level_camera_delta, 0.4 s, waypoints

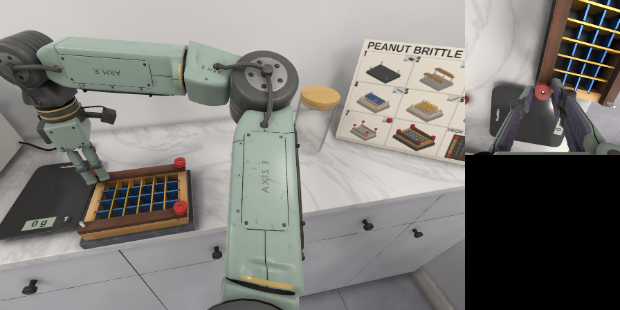R -315 365 348, 0 100 0, 40 0 -92, 33. Base. Head 9 43. Camera 450, 0 68 73, 100 0 0

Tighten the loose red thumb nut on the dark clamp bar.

R500500500500475500502 B500500500
